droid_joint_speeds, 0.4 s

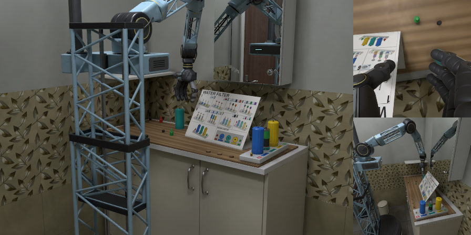R joints 7 61 29 91 -40 39 -29, 764 163 1087, -1 1 -100, 34 94 0, 72, tips 0 -48 176, 30 46 178, 0 47 178, -30 46 178. Torso joints 854. Base. Camera -1356 -1179 1493, 81 54 -20, 56 -83 0

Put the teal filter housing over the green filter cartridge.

[-0.19, 0.39, 0.20, -0.67, -0.12, 0.37, -0.80, 0.52, 0.000, 0.000, 0.000, 0.000, 0.000, 0.000, 0.000, 0.000, 0.000, 0.000, 0.000, 0.000, 0.000, 0.000, 0.000, 0.000]
